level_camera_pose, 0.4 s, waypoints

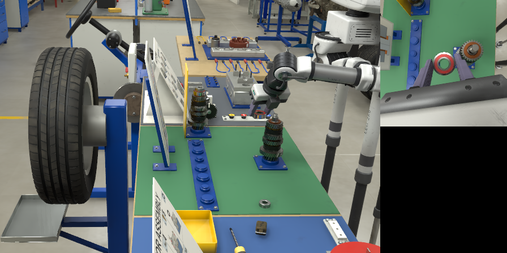R 243 538 1444, -18 82 54, 95 0 31, 46. Base. Camera 748, 1 38 92, 100 -4 0
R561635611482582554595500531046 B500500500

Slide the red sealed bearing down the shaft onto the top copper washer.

R574633621495582558600500509036
